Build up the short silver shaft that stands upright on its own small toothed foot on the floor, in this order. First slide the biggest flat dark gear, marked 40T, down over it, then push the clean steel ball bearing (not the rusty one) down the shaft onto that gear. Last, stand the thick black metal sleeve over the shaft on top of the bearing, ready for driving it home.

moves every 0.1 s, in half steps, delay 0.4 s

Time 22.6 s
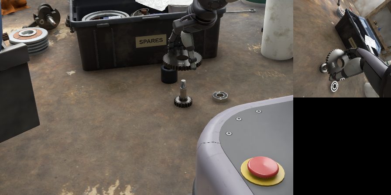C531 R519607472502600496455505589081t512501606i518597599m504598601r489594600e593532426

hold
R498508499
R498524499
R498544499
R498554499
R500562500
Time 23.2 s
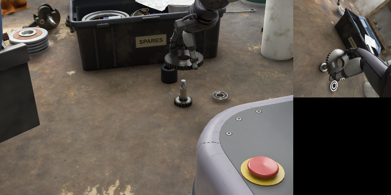C531 R519607472502600496455505589081t512501606i517598599m503598601r489594600e593532426

R500564500
R500564500
R498562499
R500554500
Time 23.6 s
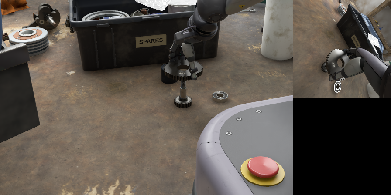C531 R518618472502600495455505589081t512501606i517598599m503598601r489594600e590537426

R500546500
R500534500
R500524500
R500510500
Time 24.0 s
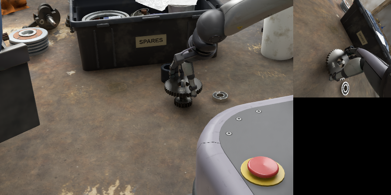C531 R518629472502600495455505589081t512501606i517598599m503598601r489594600e588545426

hold
hold
R500500500t501525500i500488504m500492502
Rt500508501i500496502m500497501r500499500
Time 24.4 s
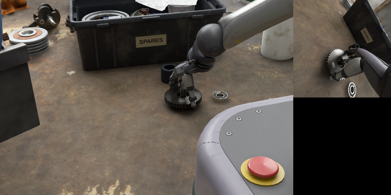C531 R518634472502600495455505589081t512501606i517598599m503598601r489594600e586548426

Rt500499500i500501499m500501499r500501500
Rt500498500i500502499m500502499r500503499
Rt500498499i500503497m500503497r500504498
Rt500497499i500504497m500504497r500505497
Rt500485494i500510493m500511492r500510493
Rt498476488r501510492
Rt498479489i500506495m500505496r501507495
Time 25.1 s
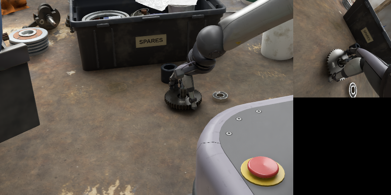C531 R518634472502600496455505589081t512498606i517600597m503600599r489596599e586549425

Ri500500499m500498501
Rt502495496i500497502
hold
Rt502499499i500498502
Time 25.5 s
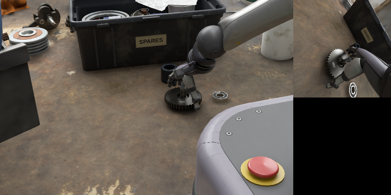C531 R518634472502600496455505589081t511478597i518609591m503610592r489606591e586549425

hold
hold
R500472500t500506505i500492506m500492506r500491506
R500446500t500511507i500488508m500488508r500488508
R500410500t500511507i500488508m500488508r500488508
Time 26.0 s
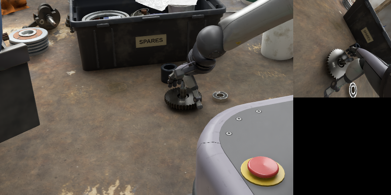C531 R518634472502600496455505589081t513473593i517606593m503607594r490607591e586549425

R506392501502500501500i500488507m500488506r500488506
R529386508504500502500t500504502i500489505m500488504r500488504
R559398515504500502500t500503502i500488504m500488503r500489502e577434503
R590436524504500502500t500504503i500490502m500490501r500489501
R608478528504500502500t500506503i500490501m500488500r500488500
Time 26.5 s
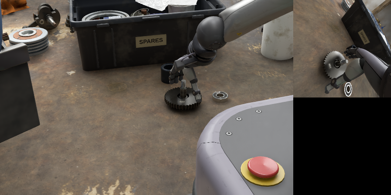C531 R518625472502600496455505589081t513482599i517595601m503595602r490595599e589540426

R598532526504500502500t500511503i500490500m500490500r500495500
R574566520t500513502i500496500m500495500r500495500
R542580510i500497500m500497500r500497500
R520568504t500507500i501500500m500499500
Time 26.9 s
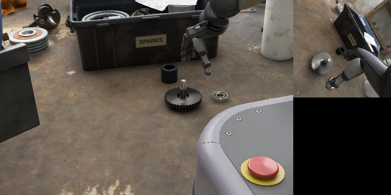C531 R529609475501600498455502589081t513487602i517581605m503582605r490581602e603531427

R506544501t500507501i500494500m500496500
Rt500502500i500498500m500499500
Rt500503500
Rt500501499
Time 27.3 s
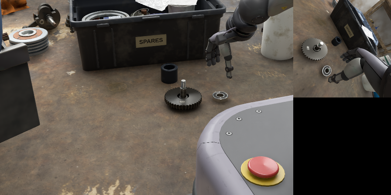C531 R541619478500600500455500589062t513500605i517575606m503574605r490574602e608537427

Rt500502500
Rt500510500i500493500m500497500
Rt500501500i500501500m500501500
Ri500501500m500501500
